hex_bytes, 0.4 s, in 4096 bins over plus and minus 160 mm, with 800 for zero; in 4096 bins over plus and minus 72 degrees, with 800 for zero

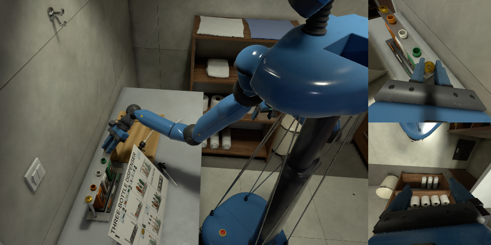R 473 1020 1179, -14 97 20, -97 -9 -22, 94. L -352 982 879, -58 64 -50, -65 0 76, 27. Base. Camera 1979, 2 67 74, 100 -2 0

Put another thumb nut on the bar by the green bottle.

8008008008008008000007BF7FE835800800800D5A800800800
